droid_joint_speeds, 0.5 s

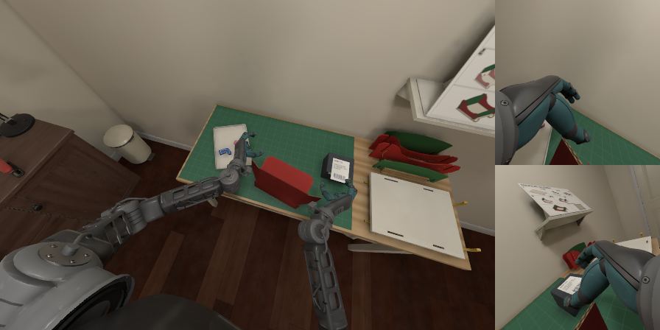R joints -3 16 -29 108 -60 -54 134, 568 -175 159, 87 25 -42, 39 -87 29, 72, tips 15 4 124, 23 90 125, 6 90 125, -10 40 66. L joints 9 33 -40 106 -47 -50 143, 597 176 161, 80 -43 -42, -56 -77 -29, 71, tips 15 -4 124, 24 -90 125, 7 -90 125, -10 -40 66. Torso joints 428. Base. Camera 216 29 771, 39 20 -90, 46 -89 0

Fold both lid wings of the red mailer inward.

[-0.34, 0.08, 0.02, 0.33, -0.25, -0.19, 0.08, 0.25, 0.000, 0.000, 0.000, 0.000, 0.000, 0.000, 0.000, 0.000, 0.000, 0.000, 0.000, 0.000, -0.34, 0.17, 0.10, 0.35, -0.21, -0.29, 0.11, 0.25, 0.000, 0.003, 0.000, 0.000, 0.000, 0.000, 0.000, 0.000, 0.000, 0.000, 0.000, 0.000, 0.000, 0.000, 0.000, 0.000]
